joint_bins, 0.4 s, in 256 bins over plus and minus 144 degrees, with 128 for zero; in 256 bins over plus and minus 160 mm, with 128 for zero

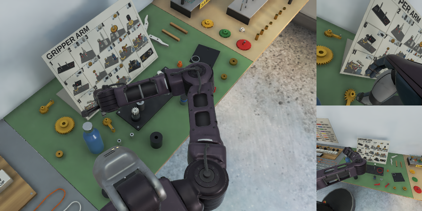R joints 84 37 -98 110 44 -74 92, 531 -73 108, 1 8 -100, 99 -14 -1, 42, tips 13 12 105, 20 67 105, 6 66 105, -9 34 56, -19 34 49. Torso joints 611. Base. Camera -56 28 1022, 46 -26 -85, -50 -87 0

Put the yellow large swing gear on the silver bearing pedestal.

134 114 120 119 133 123 156 133 128 128 128 128 128 128 128 128 128 128 128 128 128 128 128 125 128 128 128
